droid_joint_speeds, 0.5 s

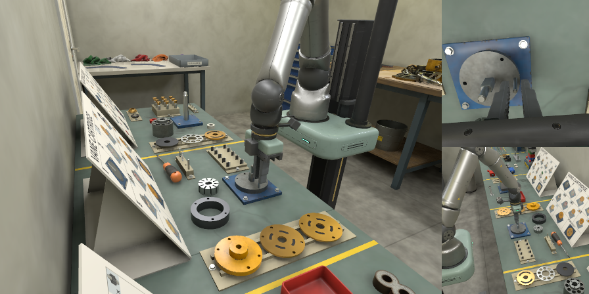R joints -34 33 -1 114 1 34 34, 429 259 60, 0 0 -100, 2 100 0, 15. Torso joints 515. Base. Camera 816 794 447, -40 -81 -42, -90 44 2

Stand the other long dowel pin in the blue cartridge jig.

[0.00, -0.05, 0.00, 0.00, 0.00, 0.05, 0.00, 0.86, 0.000, 0.000, 0.000, 0.000]
